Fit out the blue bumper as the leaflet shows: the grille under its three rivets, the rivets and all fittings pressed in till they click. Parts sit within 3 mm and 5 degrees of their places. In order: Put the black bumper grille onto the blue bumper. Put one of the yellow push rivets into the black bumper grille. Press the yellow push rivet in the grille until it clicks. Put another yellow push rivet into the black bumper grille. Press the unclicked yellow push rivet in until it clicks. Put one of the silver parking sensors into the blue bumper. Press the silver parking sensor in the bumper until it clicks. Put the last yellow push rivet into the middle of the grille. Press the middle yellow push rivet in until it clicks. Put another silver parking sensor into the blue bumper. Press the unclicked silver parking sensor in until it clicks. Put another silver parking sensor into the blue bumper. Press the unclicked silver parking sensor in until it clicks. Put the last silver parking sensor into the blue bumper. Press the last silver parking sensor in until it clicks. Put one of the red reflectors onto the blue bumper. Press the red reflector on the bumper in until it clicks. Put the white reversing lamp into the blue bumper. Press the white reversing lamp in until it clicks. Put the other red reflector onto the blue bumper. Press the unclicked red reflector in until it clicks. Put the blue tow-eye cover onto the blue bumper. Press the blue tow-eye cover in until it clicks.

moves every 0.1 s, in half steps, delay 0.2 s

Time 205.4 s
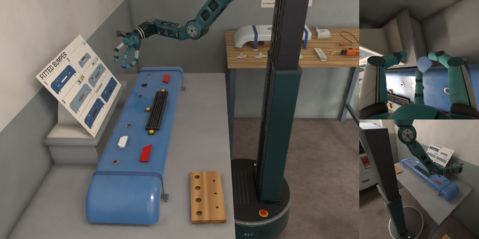C534 R420658621451581468566559547052t500461653i528516654m473516654e515617611

R523506473520542504500
R530508467518546508500
R533510464515542511500
R538512462509536510500
R550514454495528507500
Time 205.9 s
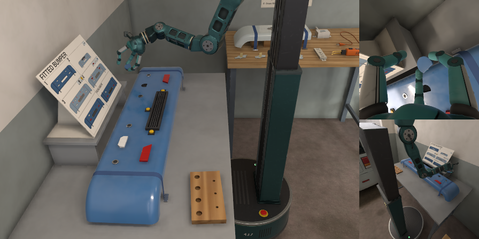C534 R426659616443582500578554532052t500461653i528516654m473516654e532629594

R560516448481520505500
R556514452477516503500
R543512462477512503500
R530516472480510502500
R520522480485508500500
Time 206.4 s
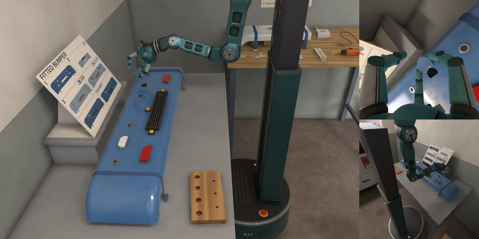C534 R440663604440579509580560508052t500461653i528516654m473516654e552634584

R508522491491504500500
R503518497496502500500
R502510501
hold
R500500500
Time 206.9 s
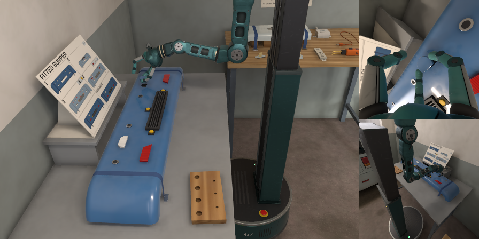C534 R444668599439579503579561495052t500461653i528516654m473516654e558635582

hold
hold
R500510500501498498500
R502518501
R502520501501498498500
R502520501
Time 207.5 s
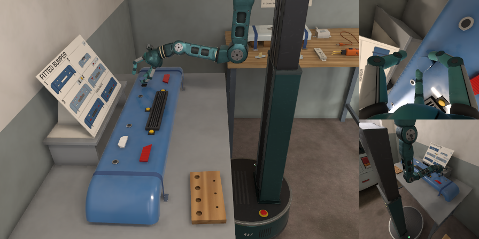C534 R445669599440580503580560496052t500461653i528516654m473516654e558635582

R500516500
R500510500
hold
R500502500
R500504500
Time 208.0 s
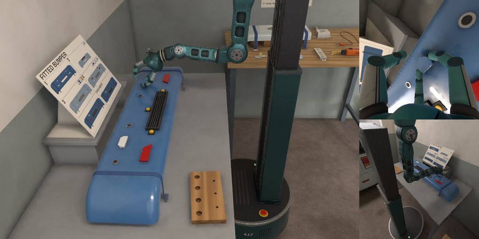C534 R445673600440580502580560497052t500461653i528516654m473516654e558635582

R500506500
R500506500
R500504500
R500504500
hold
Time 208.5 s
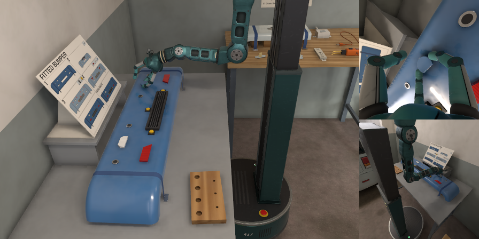C534 R445675600440580503580560497052t500461653i528516654m473516654e558635583

Rm503498499
hold
Ri498499499m502499499
Ri499500500m501500500
R501502498t500499500i501500500m499500500
Rt500498500i501501500m499501500
R500500500t500497500i502501500m498501500
Rt500497500i503502500m497502500
R500498500t500497500i504502500m496502500
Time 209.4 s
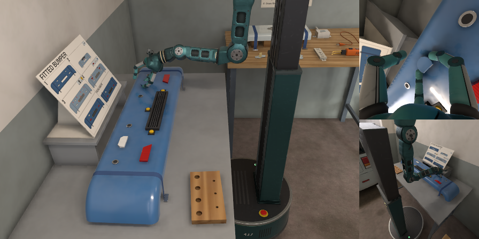C534 R445675600440580503580560497053t500460653i529516653m472516653e558635582

R500496500t500499500i504503500m496502500
R500492500t500501500
R500488500t500503500i502501500m498501500
R500486500t500503500i502501500m497502500
R500480500m498501499
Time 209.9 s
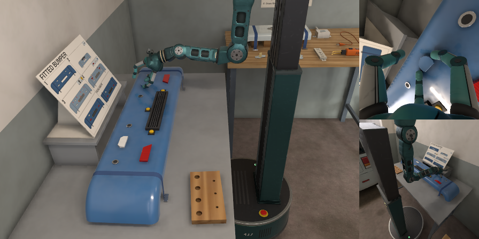C534 R445674600440580502580560497062t500457653i533519653m468518653e558635582

R498476504504500500500i501500499
R492478514515498496500t500501500
R485480524521494492500
R484488521515494480500
R489498515505496467500
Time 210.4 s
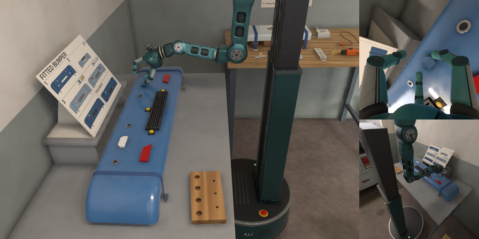C534 R444668601441581506581559500063t500460653i534520652m466520653e557635583

R491500511501496459500
R491502511500496456500
R491504511499496458500
R492504509497496462500
R492506508497498466500
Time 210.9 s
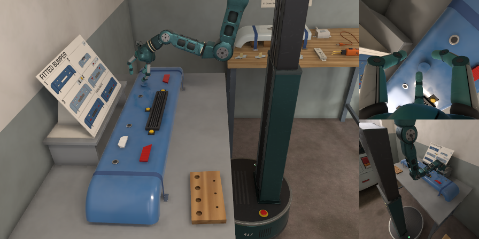C534 R442668605467594510594532509063t500461653i534520652m466520652e540633587

R495508507499498473500
R497510501498498484500
R500512500
R500508500
R500502500500500500500
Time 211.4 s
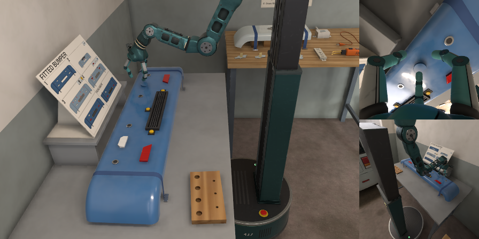C534 R441670607494599508599505511063t500461653i534520652m466520652e525627590

hold
R500500500
hold
R500506500
R500512500
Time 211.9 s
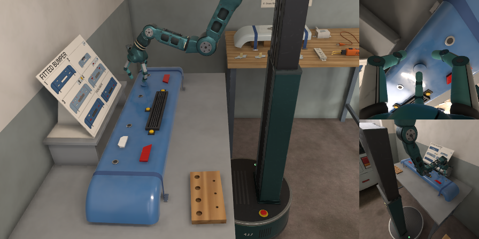C534 R441671607494600508599505511063t500461653i534520652m466520652e525627590

R502516501
R502514501
R500516500
R500520500
R500526500
